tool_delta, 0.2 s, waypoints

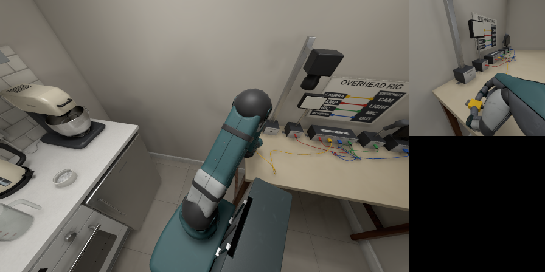R 303 672 591, -9 68 73, 99 -1 14, 8, tips 17 30 107, 18 60 109, 7 45 62. Base. Head -59 47. Camera 1629, 0 73 69, 100 0 0

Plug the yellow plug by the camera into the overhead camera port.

R500501500500500500492t501519489i505479485m500500500 B556497432
